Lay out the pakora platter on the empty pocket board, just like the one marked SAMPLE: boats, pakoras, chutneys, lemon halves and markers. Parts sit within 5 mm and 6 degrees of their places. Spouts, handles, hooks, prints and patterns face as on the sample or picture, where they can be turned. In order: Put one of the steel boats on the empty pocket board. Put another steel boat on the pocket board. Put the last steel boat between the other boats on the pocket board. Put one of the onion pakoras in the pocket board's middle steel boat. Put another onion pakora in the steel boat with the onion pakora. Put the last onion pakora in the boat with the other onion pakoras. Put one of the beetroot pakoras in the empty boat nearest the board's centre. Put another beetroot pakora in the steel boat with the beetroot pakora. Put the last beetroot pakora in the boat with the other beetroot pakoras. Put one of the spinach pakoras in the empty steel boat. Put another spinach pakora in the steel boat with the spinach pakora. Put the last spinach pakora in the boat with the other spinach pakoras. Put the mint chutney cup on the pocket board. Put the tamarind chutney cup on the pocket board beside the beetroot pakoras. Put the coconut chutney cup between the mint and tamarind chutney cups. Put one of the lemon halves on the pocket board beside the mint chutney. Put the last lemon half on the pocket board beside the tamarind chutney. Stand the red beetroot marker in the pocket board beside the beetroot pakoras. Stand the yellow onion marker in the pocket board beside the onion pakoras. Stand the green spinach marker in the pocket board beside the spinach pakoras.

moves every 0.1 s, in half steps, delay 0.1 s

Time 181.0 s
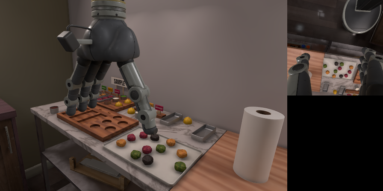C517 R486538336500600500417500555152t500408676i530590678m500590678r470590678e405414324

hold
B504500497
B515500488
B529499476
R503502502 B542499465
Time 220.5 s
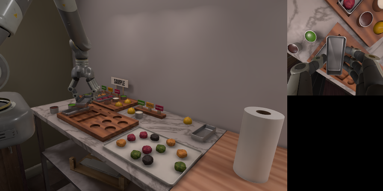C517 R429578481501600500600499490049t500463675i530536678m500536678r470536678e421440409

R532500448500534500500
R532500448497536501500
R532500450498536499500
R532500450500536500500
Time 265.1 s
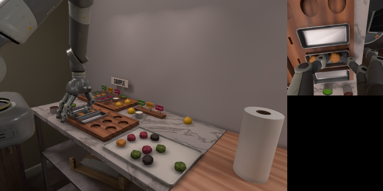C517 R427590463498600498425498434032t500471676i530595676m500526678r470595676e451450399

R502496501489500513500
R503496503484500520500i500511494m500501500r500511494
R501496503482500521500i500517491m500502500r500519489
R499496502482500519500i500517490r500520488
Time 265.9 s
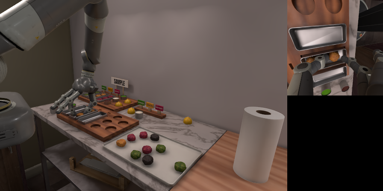C517 R426589462480596482428473436037t500469676i530617663m500529678r470620661e462461401

R485500488
R490500492r500501499
Rm500505502
Rm500506502
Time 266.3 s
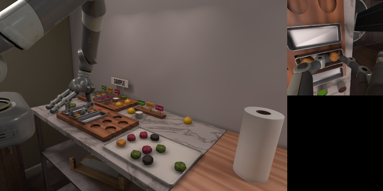C517 R424589460480596482428473436033t500469676i530625657m500525677r470624658e461459400

Rm500506502
Rm500507502
hold
Rm500507502
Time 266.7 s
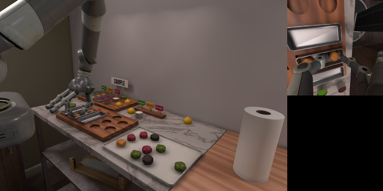C517 R424589460480596482428473436035t500469676i530624657m500527678r470624657e461459400

hold
hold
R500500500m500506501
R502492501
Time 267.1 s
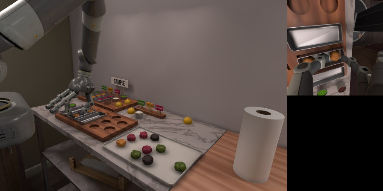C517 R424589460480596482428473436037t500469676i530624657m500529678r470624657e461459400

R500472500
R503452497t500498500m500502500
R526444478499506497500m500498499
R548448456500512494500t500498500
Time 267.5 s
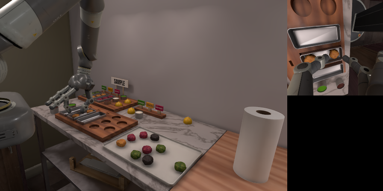C517 R424583460480596482428473436042t500469676i530624657m500534679r470624657e459456397

R566466437503518493500
R576486428504520491500
R579498427502522490500m500499500
R579500427502522490500
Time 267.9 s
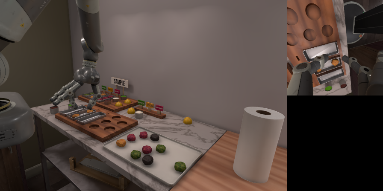C517 R437575447484598486419479445042t500467676i530624657m500532678r470624657e454446380

R579500425504522491500
R579500425504522491500
R579500427504520491500
R579500427504520491500
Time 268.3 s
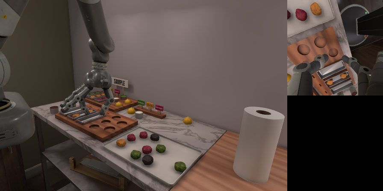C517 R455575431488599492410486459041t500467676i530624657m500531678r470624657e448440366

R579500425504522491500
R579502427504522491500e486496456
R575512430505522493500e500504460
R569524436505520493500e510508467
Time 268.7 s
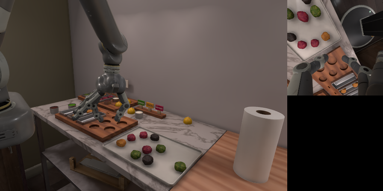C517 R473575415494600496404493474041t500467676i530624657m500531678r470624657e443437355

R548534456502512494500
R525536479500506496500
R508522495
R500506500
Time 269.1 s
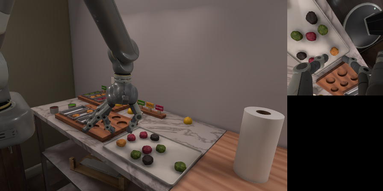C517 R484582405497600499401497484041t500467676i530624657m500531678r470624657e448440350

hold
R500500500
hold
hold
R498520499502500501500
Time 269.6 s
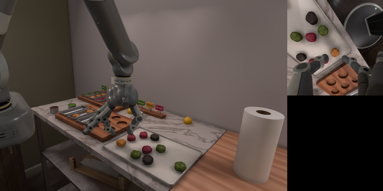C517 R484583405497600499401497484041t500467676i530624657m500531678r470624657e448441351

R498538499
R499544502
R500538500
R500522500
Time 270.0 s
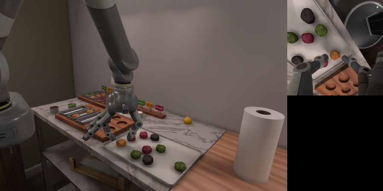C517 R484590405497600500401497484041t500467676i530624657m500531678r470624657e453444352

Rt500504500m500496500
R500502500t500512500m500488500
Rt500512500m500488500
Rt500502499m500497499
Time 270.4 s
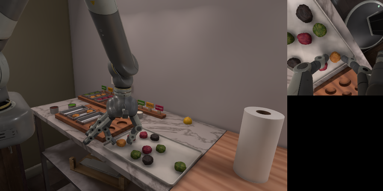C517 R484593405497600500401497485034t500470676i530624657m500527678r470624657e455445353

Rt500502498i500498502m500494497r500496503
Rt500505497i500493506m500489495r500493506
Ri500492507r500492506
R498496499t500508498i500492507m500489497r500492506
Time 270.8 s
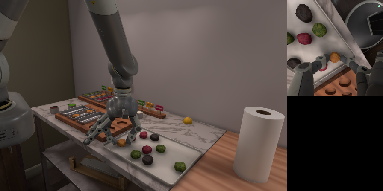C517 R484593405497600500401497484030t500472676i530622659m500525677r470621660e455445353

R498476499i500492506r500492506
R497456503500504500500i500492506r500492505
R486442514500514500500i500493505r500492505
R476442530500524500500r500492505
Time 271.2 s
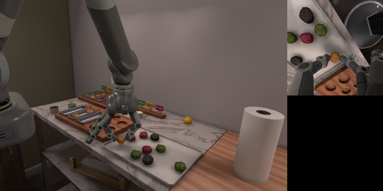C517 R484588405497600500401497486028t500473675i530612667m500524677r470611668e451443352

R468462539500530500500i500498501r500492505
R465484542500534500500r500492505
R462496544500536500500i500499500r500493504
R462500544500536500500i500496502
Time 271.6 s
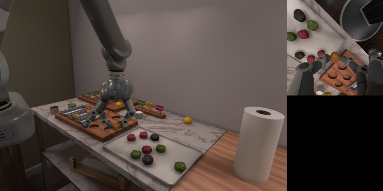C517 R477579413498600500400498508028t500473675i530607670m500524677r470601673e443437357

R462500544500536500500i500495503
R463500542500534500500i500494503
R463500542500534500500
R462500544502536501500
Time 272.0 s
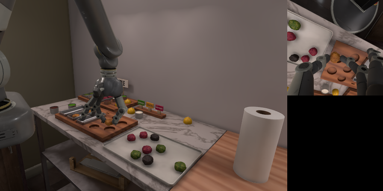C517 R469579422499600500406499535028t500473675i530603673m500524677r470597676e440435365

R464500544502536501500i500496502
R465500542500534500500
R462500544500536500500
R462498544502536501500
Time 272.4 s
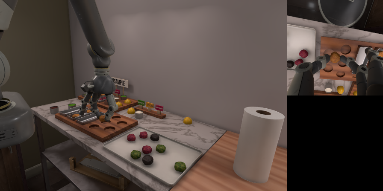C517 R461579432499600501419499559028t500473675i530598675m500524677r470597676e438435372

R463498542502534501500
R463500542500534500500
R462502544500536500500
R462500545502536501500
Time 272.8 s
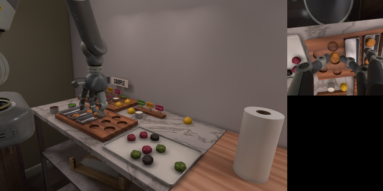C517 R452579441499600501438499579028t500473675i530597676m500524677r470597676e435434379

R462498544502536501500
R463500542502536501500
R463500542500534500500
R462500544500534500500
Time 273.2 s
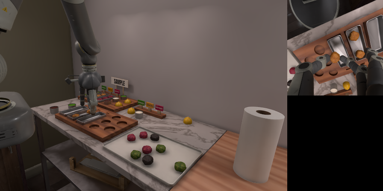C517 R444579451500600502462498593028t500473675i530597676m500524677r470597676e433435386

R462500544502536501500
R465500542502536501500
R465502542502534501500
R466508541502532501500
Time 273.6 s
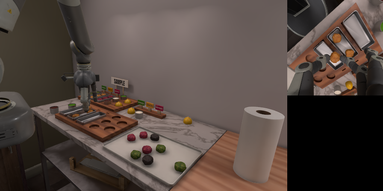C517 R435579462500600502492498600028t500473675i530597676m500524677r470597676e429437396

R474514531502524501500
R483518517502514501500e506512524
R493512508500508500500e508508512
hold
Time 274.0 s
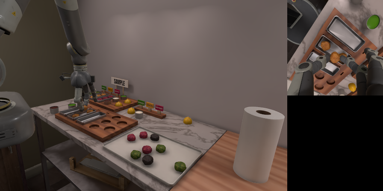C517 R430582467501600503508497600028t500473675i530597676m500524677r470597676e429438401

hold
hold
hold
hold
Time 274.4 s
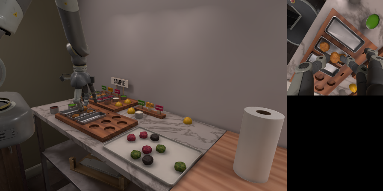C517 R430583468501600502509498600028t500473675i530597676m500524677r470597676e430439401

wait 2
R494508493t500506499i500498500m500491498
R489516489t500505499m500493498
R492522493
R498524499i500501500m500494498
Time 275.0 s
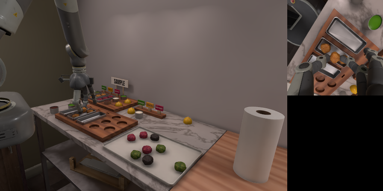C517 R428585466501600502509498600028t500473676i530595676m500524678r470597676e430440402

R500516500t500504498i500502499r500501499
Ri500503499
Rt500504499i500503499r500502499
Ri500503499r500502499
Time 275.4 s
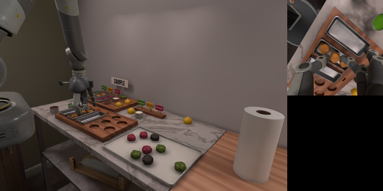C517 R428588466501600502509498600029t500473675i530596675m500525678r470597675e431441404

Rt500503499m500496499
Rt500501500i500499500m500499500r500499500
R500498500t500499500i500498501m500501500
Rt500498500m500502500
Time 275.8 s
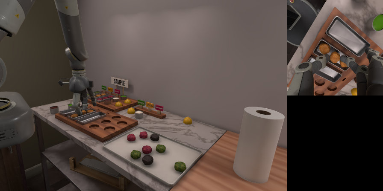C517 R428588466501600502509498600030t500472676i530599675m500525678r470599675e430441404

R500494500t500497500m500502500
R501474498
R506452496t500497500i500513492m500504500r500512493
R527444478500504500500t500497500i500517490r500520488
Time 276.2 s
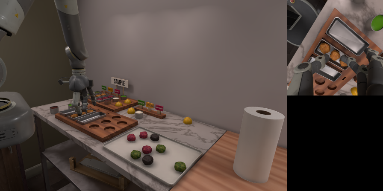C517 R428584466501600503509497600035t500470676i530598675m500528678r470598675e429438400

R551448459500506500500i500516490r500520488
R570468443499508502500i500514490r500515489
R582488435499510502500i500511491r500508493
R587498432500512500500i500509493r500505496
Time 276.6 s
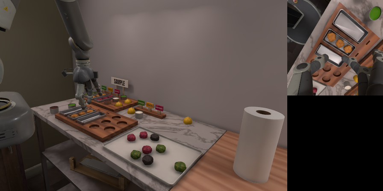C517 R438575458501600503513497599040t500467676i530616664m500531678r470619662e426434390

R587500432500512500500r500503497
R587500432498512499500
R587500434498510499500
R585500433498510499500
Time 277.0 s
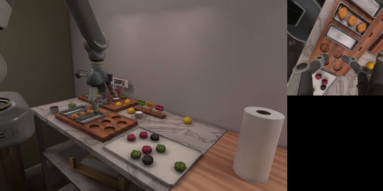C517 R457575443500600503522497598041t500467676i530625657m500531678r470622659e428432381

R585500432500512500500r500503497
R587502432500512500500r500503497
R585504433498510499500r500503497
R582514435498510499500r500503497
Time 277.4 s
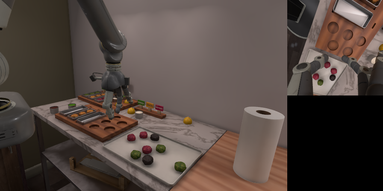C517 R477575429500600503530497595041t500467676i530625657m500531678r470618663e433433375

R575526443499510497500r500503497e546520479
R551536459e544520486
R524536481501502498500r500505496
R506522496r500506495
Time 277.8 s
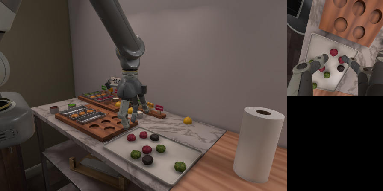C517 R492580416500600503536497593041t500467676i530625657m500531678r470615665e442437371

R501508498
Rr500505496
Rr500505496
Rr500505496
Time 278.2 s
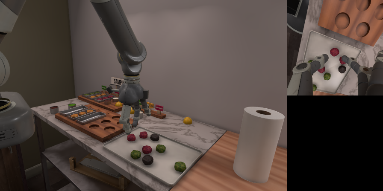C517 R493583416501600503536497593041t500467676i530625657m500531678r470619662e445438371

Rr500503497
hold
hold
R499518502499502502500
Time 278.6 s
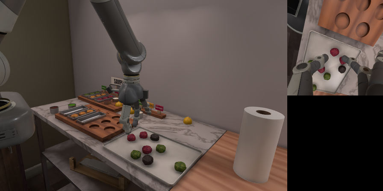C517 R493583416501600503536497593041t500467676i530625657m500531678r470624658e445438371

R497538501
R499544502
R500538500
R500522500
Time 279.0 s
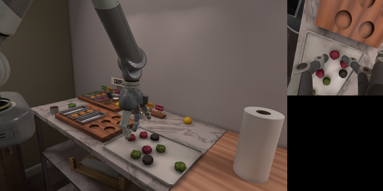C517 R493591416500600502537498593041t500467676i530625657m500531678r470624657e451442374

R500508500t500504500m500496500
R498502499t500512500m500488500
Rt500512500m500488500
Rt500502499m500497499r500499501
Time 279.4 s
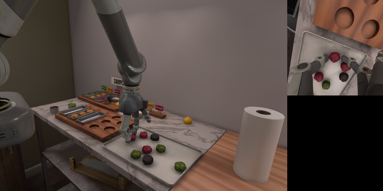C517 R493593416500600503537498593033t500470676i530625657m500527678r470624657e451443375

Rt500503498i500497503m500492496r500495505
Rt500505497i500492507m500488495r500493506
Ri500491508m500489496r500492506
R500496500t500509498i500491507m500489497r500492506
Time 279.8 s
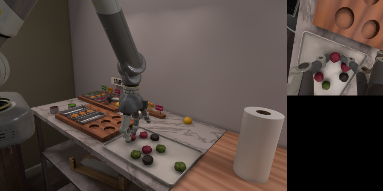C517 R493593416500600503537498593030t500472676i530622660m500525678r470621661e451443375

R500474500i500491506r500492506
R496452505t500508498i500493505r500492505
R473440526i500492505r500492505
R449444549i500492505r500492505
